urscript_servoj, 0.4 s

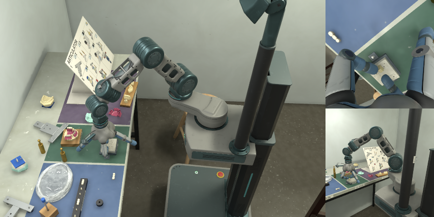R joints 22 -61 31 100 -3 51 119, 515 190 27, -6 -1 -100, 20 -98 -1, 18, tips 0 -18 127, 122 0 140, 0 18 127, -123 0 139. Torso joints 584. Base. Camera 191 1115 1221, 6 -71 -70, -99 -10 2
servoj([0.3920, -1.0606, 0.5473, 1.7454, -0.0483, 0.8947, 2.0701])
rq_move(227)
set_thumb([0.000, -0.018, 0.127])
set_index([0.122, 0.000, 0.140])
set_middle([0.000, 0.018, 0.127])
set_ring([-0.123, 0.000, 0.139])
set_torso([0.584])
set_base([0.000, 0.000, 0.0000])

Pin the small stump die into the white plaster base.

servoj([0.5706, -1.2650, 0.2849, 2.0204, 0.0980, 0.6838, 1.7035])
set_index([0.123, 0.000, 0.139])
set_ring([-0.124, 0.000, 0.138])
